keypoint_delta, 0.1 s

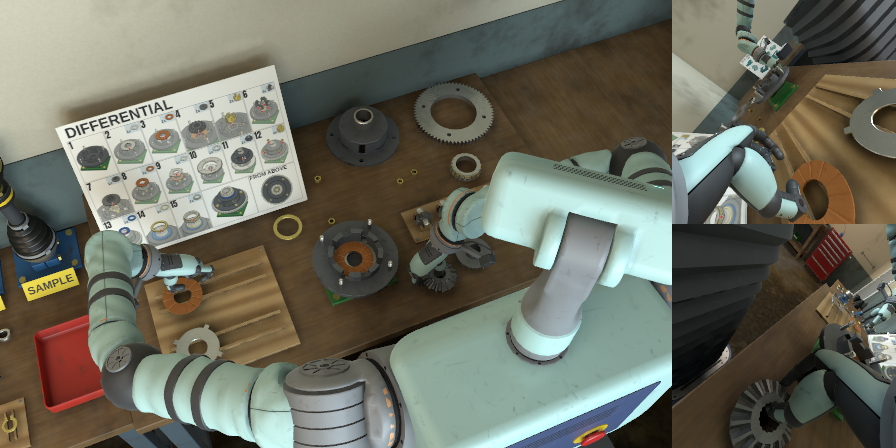R 167 1160 582, 19 98 8, -91 20 -35, 8, tips 13 24 104, 13 53 105, 6 37 56. L -292 1140 563, 8 100 3, -93 9 -37, 18, tips 14 -18 91, 14 -61 92, 5 -36 62. Base. Camera 1180, -1 85 52, 100 1 0

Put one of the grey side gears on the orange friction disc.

R499486501493502497507499502t501514495i502486495m500500498 L500500500496500499505499502t500500500i500500500m500500500 B500500500
